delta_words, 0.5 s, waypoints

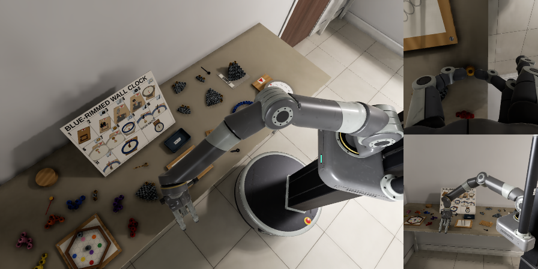R -26 1031 163, 4 100 -7, 53 -8 -85, 14, tips 0 -20 158, 30 104 172, 0 17 160, -30 104 172. Base. Camera 1049, 7 90 43, 100 -8 0

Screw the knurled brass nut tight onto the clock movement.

R right 41 up 83 away 46 cw 1 close 14t500506496i500490505m500489495r500493503 B500500500
